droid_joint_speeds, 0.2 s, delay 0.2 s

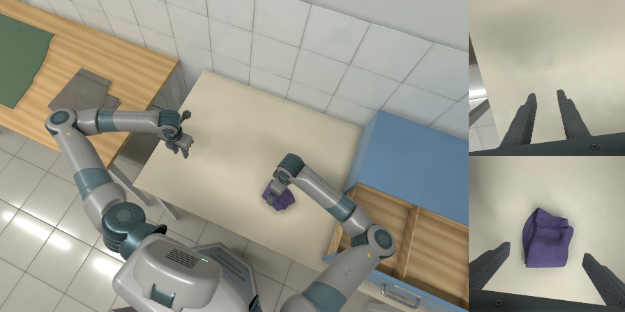R joints 72 22 -80 110 75 -98 1, 524 -36 91, 0 0 -100, -100 9 0, 126. L joints 64 75 -72 132 80 -89 65, 420 386 112, 0 0 -100, 16 -99 0, 36. Torso joints 700. Base. Camera 121 -89 1264, 33 23 -92, 57 -82 0

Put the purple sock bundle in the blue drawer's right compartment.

[-0.12, 0.01, -0.08, -0.09, -0.15, 0.11, -0.09, 0.01, 0.00, 0.00, 0.00, 0.00, 0.00, 0.00, 0.00, 0.72, 0.000, 0.000, 0.000, 0.00]
